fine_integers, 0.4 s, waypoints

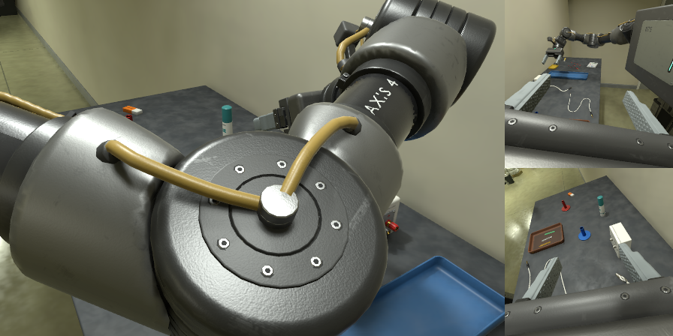R 555 -371 220, 32 83 -47, 93 -37 -4, 87. L 399 203 366, -17 -98 -7, -96 18 -22, 110. Camera 106 -692 452, 65 57 -49, 66 -75 0
55526,-37138,22009,-18966,-12469,-11112,8699,39916,20321,36572,9975,-14892,12093,11000

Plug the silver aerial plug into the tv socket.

58258,-36473,17966,-19345,-16679,-8237,6300,39908,20358,36571,9988,-14881,12110,11000
